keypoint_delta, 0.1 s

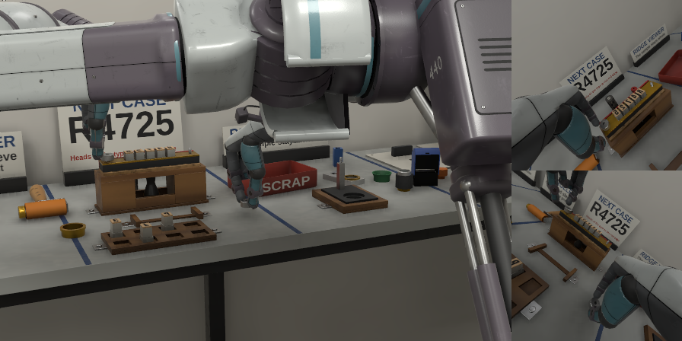R -23 401 1419, -1 100 2, -52 -3 86, 9, tips 21 36 153, 24 76 155, 9 55 79. L -308 305 1440, -1 100 7, 17 7 -98, 11, tips 22 -35 153, 23 -81 155, 8 -54 93. Base. Camera 1240, 0 24 97, 100 1 0

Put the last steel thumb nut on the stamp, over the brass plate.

R485499516496499509503500492t501508498i501493498m500500500 L500501500501501495499500504t500500500m500500500
